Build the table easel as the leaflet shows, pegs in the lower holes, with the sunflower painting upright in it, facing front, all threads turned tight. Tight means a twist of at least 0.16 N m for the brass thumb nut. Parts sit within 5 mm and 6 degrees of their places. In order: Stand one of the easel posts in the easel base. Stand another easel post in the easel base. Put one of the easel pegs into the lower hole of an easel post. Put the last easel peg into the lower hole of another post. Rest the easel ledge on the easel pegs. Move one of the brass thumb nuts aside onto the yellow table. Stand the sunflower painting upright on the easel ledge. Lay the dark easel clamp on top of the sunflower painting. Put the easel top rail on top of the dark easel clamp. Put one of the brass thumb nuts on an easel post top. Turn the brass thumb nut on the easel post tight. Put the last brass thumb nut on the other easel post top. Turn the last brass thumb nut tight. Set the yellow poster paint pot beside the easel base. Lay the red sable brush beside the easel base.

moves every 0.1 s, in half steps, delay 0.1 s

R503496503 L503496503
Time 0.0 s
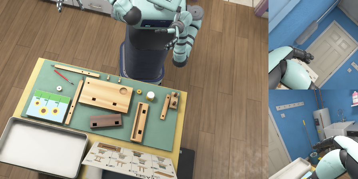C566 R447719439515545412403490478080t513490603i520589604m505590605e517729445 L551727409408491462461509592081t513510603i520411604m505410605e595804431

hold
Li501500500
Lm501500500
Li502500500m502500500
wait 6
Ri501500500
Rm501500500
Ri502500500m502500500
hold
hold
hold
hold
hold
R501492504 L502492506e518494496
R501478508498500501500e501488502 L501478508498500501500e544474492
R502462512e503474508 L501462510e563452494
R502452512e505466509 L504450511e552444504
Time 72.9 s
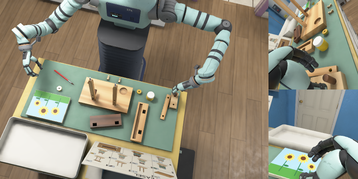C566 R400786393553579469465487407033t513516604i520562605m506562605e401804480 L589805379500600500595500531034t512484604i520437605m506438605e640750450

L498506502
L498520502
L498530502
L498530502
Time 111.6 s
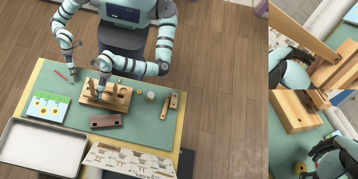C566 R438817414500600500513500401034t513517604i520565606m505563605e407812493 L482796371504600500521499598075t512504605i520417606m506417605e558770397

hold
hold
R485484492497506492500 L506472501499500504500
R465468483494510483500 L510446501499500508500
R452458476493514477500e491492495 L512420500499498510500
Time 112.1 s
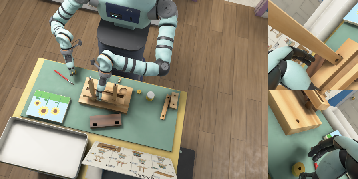C566 R435815412505600498510498401034t513516604i520563605m505563605e405811493 L483792371502600499521500598075t512504605i520417606m506417605e560767396

R444452471493518475500 L514404500500498514500
R441450470492520473500 L516394500500498514500e513454490
R442452472492520473500 L520394499500498516500
R450458475493518477500 L530398498498498516500
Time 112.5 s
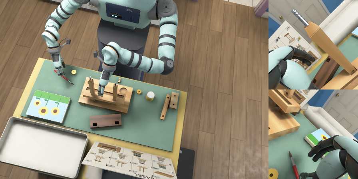C566 R421804405526596490494491401034t513516604i520563605m505563605e402808491 L486769370490599499519503598075t512504605i520417606m506417605e563757394

R457462478491516479500 L546402496498498518500
R452458476491516479500e497494480 L568416493498498518500e557478500
R446452471493518475500e494490475 L585434490498496518500e572496506
R443450469492520473500e492486473 L597456489500496518500e583512513
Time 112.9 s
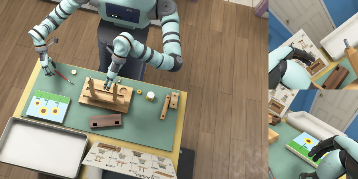C566 R412796400539590481482488402034t513516604i520563605m505563605e400805487 L496752368478597498517506598075t512504605i520417606m506417605e576751394

R444452471491520475500 L603474486500498518500e586526521
R455462478493516479500 L607488485500498516500e587538528
R468470484496512484500 L609500485500498514500e584546537
R483482492497508492500 L607514485500498514500e577558544
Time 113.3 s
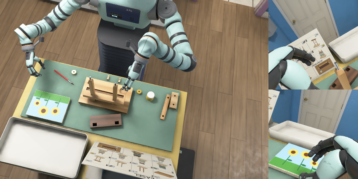C566 R401787393552580471468488406034t513516604i520563605m505563605e398802483 L518747365465593497514509599075t512504605i520417606m506417605e595758400

R496492499498504498500 L605528486500496514500e567570549
L599544486500496514500e556582555
L593556487500498514500e543588561
L585568488500498512500e529592565
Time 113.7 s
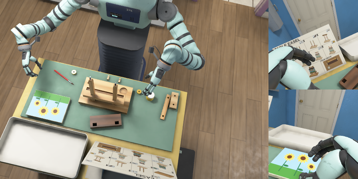C566 R399786393553579469465487407034t513516604i520563605m505563605e398802482 L540754361454589496512511599075t512504605i520417606m506417605e608775412

L579576489500496512500e517590566
L577578489500498512500e507586566
L575578490499498510500e499578563
L575576490499496510500e492568558
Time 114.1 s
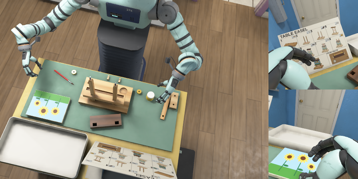C566 R399786393553579469465487407034t513516604i520563605m505563605e398802482 L557770358445583495509512599075t512504605i520417606m506417605e611793426

L572572492501498510500e487556552
L556558494501498508500e487540538
L538540497501498506500
L520520499
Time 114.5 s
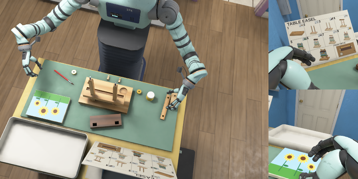C566 R400786393553579469465487407034t513516604i520563605m505563605e398802482 L570784356439579494507513599075t512504605i520417606m506417605e609802435

hold
L500500502
hold
L500498502
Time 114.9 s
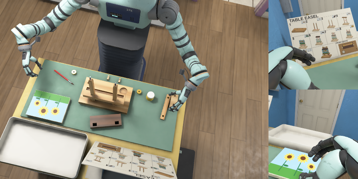C566 R400786392553579469465487407034t513516604i520563605m505563605e398802482 L572785356439579494507512599075t512504605i520417606m506417605e609803436

hold
L498496500
R498498502
L498498502
hold
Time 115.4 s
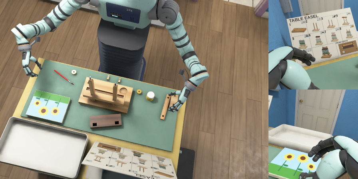C566 R399786392553579469465487407034t513516604i520563605m505563605e398802482 L571785355439579494507512599075t512504605i520417606m506417605e609803436

hold
L500496502
R500502502e482492515 L500502502e519494505
R500518502e453480539 L500518500e559482518
R500536502e436476551 L500536500e582476523
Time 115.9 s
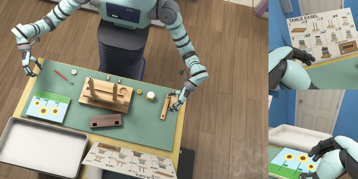C566 R399787392553579469465487407034t513516604i520563605m505563605e393800487 L571787355439579494507512599075t512504605i520417606m506417605e615801438

R500548500e440478547 L502548502500500500500e578478522
R500552500500500498500e449478539 L502552500e565478519
R500544502e460482530 L500544500e550480513
R501534504e467482521 L501536504e540482509
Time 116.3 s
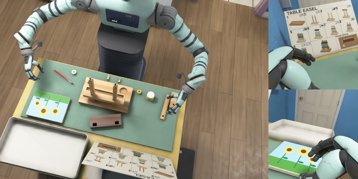C566 R399799392553579470465488407034t513516604i520563605m505563605e382796496 L571798355439579495507512599075t512504605i520417606m506417605e630796442

R501526504e470476516 L501526506e537476505
R501512506498500500500e472468514 L501510506e533466504
R501498504e483466508 Le520464501
Re494480503 L500492502498500500500
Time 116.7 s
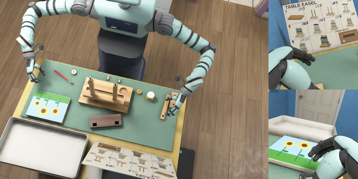C566 R399804392553579469465488407034t513516604i520563605m505563605e377790500 L571803355439579494507512599075t512504605i520417606m506417605e637790443

R501494504 L503494504
hold
hold
E498494
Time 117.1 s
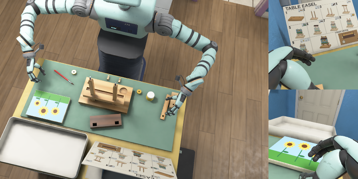C566 R399803393553579469465487407034t513516604i520563605m505563605e377789500 L571803356439579494507513599075t512504605i520417606m506417605e637789443

E492477
E485460
E483456
E488469
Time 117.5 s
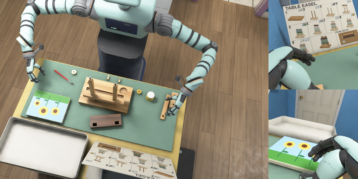C566 R399803393553579469465487407034t513516604i520563605m505563605e377789500 L571803355439579494507513599075t512504605i520417606m506417605e637789443

hold
hold
hold
hold
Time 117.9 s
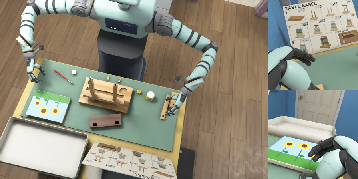C566 R399803393553579469465487407034t513516604i520563605m505563605e377789500 L571803355439579494507513599075t512504605i520417606m506417605e637789443

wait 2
R506502478508496509500t500495500i500505500m500505500 L479496515495506497500t500497500i500503500m500504500
R512506450516494517500t500489500i500510500m500510500 L455496528491514494500t500491500i500508500m500509500
R515506434521494524500t500484500i500515500m500515500 L436498538486522491500t500489500i500510500m500512500
R515508427522494526500t500482500i500517500m500517500 L422498547481526488500t500490500i500510500m500512500
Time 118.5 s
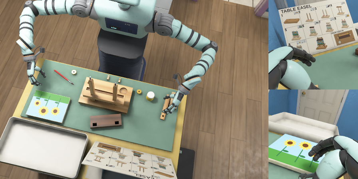C566 R401805386547585478469493405047t513510604i520569605m505569605e375783486 L565803359441581494514517597064t513499605i520423606m506423605e636790443

R514506428522492526500t500485499i500514500m500517500 L415496552481528486500t500490500i500510500m500512500
R516506431522492526500t500488499i500508500 L413494555481530488500t500490500i500510500m500512500e486512470
R517506433522494526500 L415494554481530488500t500490500i500511500m500512500e480518465
R518508429522494528500i500503499 L413496553481530488500t500490500i500513500m500512500
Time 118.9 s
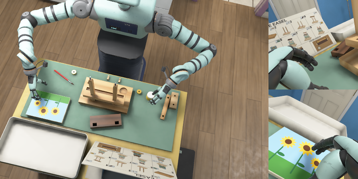C566 R403808370531595496474504403080t513492604i520585605m505588605e380782462 L546803370449586493536529589039t513487605i520435606m506437605e633792437

R519508426522492528500 L413496551479530488500t500490500i500512500m500505500
R519510426522492528500 L412496547481530486500t500490500i500507500m500506500
R519508435519492525500i500501500 L411496543481528486500t500497499i500504499m500503499
R516504448515494521500 L410496539481530488500t501491497i499506498m499507498e437530425
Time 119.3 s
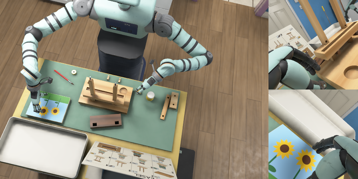C566 R406811354512598515478518404080t513490603i520588604m505589605e393780439 L527803381457590490558536573018t513476605i520447606m506446606e625795424

R509500474507496513500 L410494537481530488500t500497500i500501500m500501500e427530423
L407494534481530486500t501493498i500503499m500502499e417522423
R498496502498500502500 L406494530479530486500t501489497i499505498m500504498
L405494526479530486500t500501500i500499500m500499500
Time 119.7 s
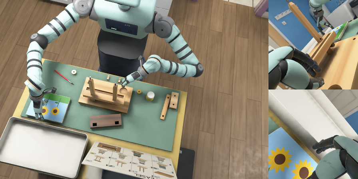C566 R407811349505598520479521405080t513490603i520588605m505589605e397778434 L505803389464592484577539550006t514469603i520451604m505451604e608800408

L406496522481528486500t499504502
L406498522481528488500m500496502
L406500520481530488500
R503496504 L406502518481530486500
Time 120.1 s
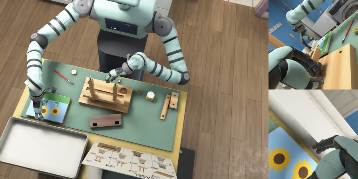C566 R407812349504598520479521405080t513490603i520588605m505589605e397778434 L487803392469593479588537529011t513472605i520449605m505449605e586799397

L405504514479528486500
L404508508479528486500
L405512504481530488500e406492489
L404514500481530488500
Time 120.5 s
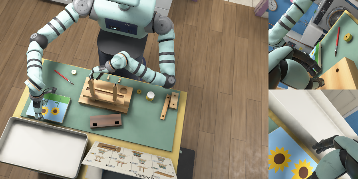C566 R407812349504598520479521404080t513490603i520588605m505589605e397779434 L466805394474592471596529504012t512473605i520449605m505448605e565796392

L403518496479528488500
L403520494479528488500
L403520494479528486500
L404520491479528486500
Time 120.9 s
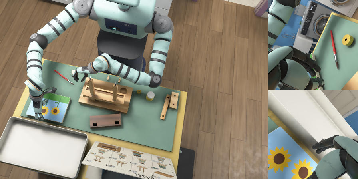C566 R407812349504598520479521404080t513490603i520588605m505589605e397779434 L445810393476590463596518480012t512473605i520449605m505448605e545791393

L406520491481528488500
L411520492481528490500
L429514494484522491500
L451508498489514494500
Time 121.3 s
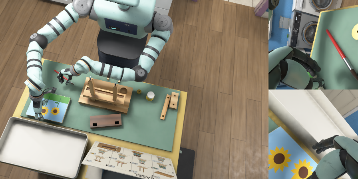C566 R407812349505598520479521404080t513490603i520588605m505589605e397779434 L424815391476586455591504459012t512473605i520449605m505448605e526785399

L475502499494508499500
hold
hold
hold
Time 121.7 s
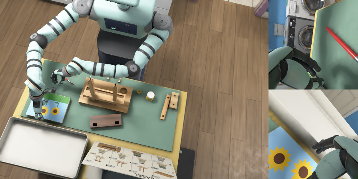C566 R407812349504598520479521404080t513490603i520588605m505589605e397779434 L419816390475585453589501454012t512473605i520449605m505448605e522784401

hold
hold
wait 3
R503512504 L503510495
R505526505 L504522489
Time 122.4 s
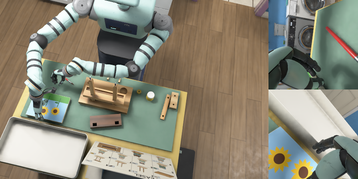C566 R407813349505598520479521404080t513490603i520588605m505589605e397779435 L419817390475585453589501454012t512473605i520449605m505448605e522785402

R505530505 L502526489
R503528504 L502524491
R503522505 L503522495
R504514509502500500500t500502501i500495501m500496501 L502518500
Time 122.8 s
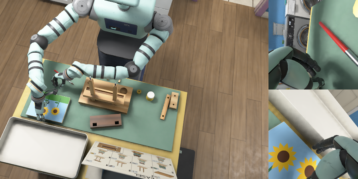C566 R407819350505598520479521405080t513490603i520588605m505589605e396783436 L419822387475585454589501454012t512473605i520449605m505448605e522788403

R505506515t500504501m500495500 L503508504
R506500521504500499500t500504501i500498501m500499500
R506498521508500498500i500498501m500499500
R506500519510500498500t500508502i500495501m500497501
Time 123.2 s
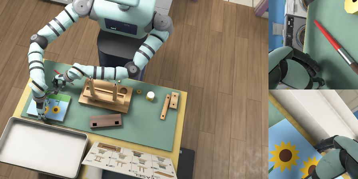C566 R408821353505597524479524405080t513493604i520587605m505587605e395783437 L419824388475585453589501454012t512473605i520449605m505448605e522789403

R506502519512500498500t500514503i499490502m500492501
R506500519510500498500t500518503i499489502m500491501
R504498511506500499500t500513501
Rt500491498i500504499m500503500
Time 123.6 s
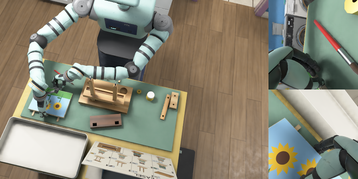C566 R409822356507595530479530407057t513509607i519579607m505579606e395783437 L419824388475585454589501454012t514473605i520449605m505448605e522789403

R503496504i501506498m500505499
Rm500506499
Rm500502499 Lt499501499
Ri499500500
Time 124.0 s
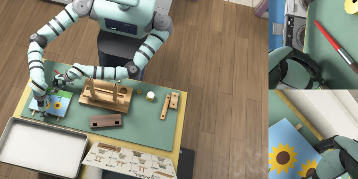C566 R409822357507595530480531407075t513497605i520584605m505584605e395783437 L419824388475585453589501454012t513472605i520449605m505448605e522789403

R504496501i500499500 Lt498502499
hold
Lt499501500
Lt500499500i500501500m500501499
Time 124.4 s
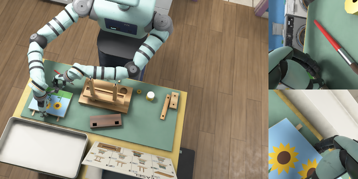C566 R409822357507595530480531407075t513496605i520584605m505584605e395783437 L419824388475585453589501454012t512473604i520449605m505448605e522789403

Lt501494499i500503499m500504499
Lt501489497i499505498m500506498
R503496505 L504498501t501489497i499505498
R504496509500504500500 L506498501500504500500t500504502i500497501m500497501
R504494511 L506496501i501495502m500495502
